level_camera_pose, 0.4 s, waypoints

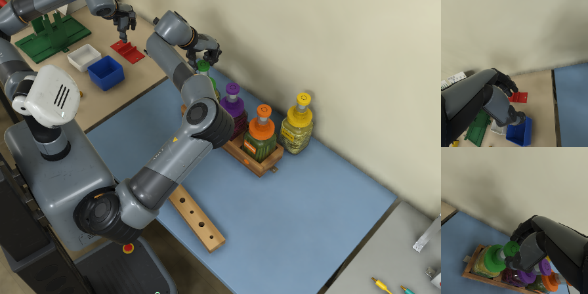R -41 951 1019, 0 100 -1, 81 1 59, 35, tips 17 20 123, 26 71 124, 6 71 124, -13 42 57. L -293 956 1165, 1 100 0, -16 1 -99, 48, tips 17 -14 124, 26 -78 125, 6 -79 125, -13 -40 66. Base. Camera 1207, 1 81 59, 100 -1 0
R490738505500600499581501559035t500500500i500500500m500500500r500500500 L427739541501600500484501401048t500500500i500500500m500500500r500500500 B500500500

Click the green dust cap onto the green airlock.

R491739505500600499581501559021t501510498i500496499m500494498r500499501 L427739541501600500484501401047
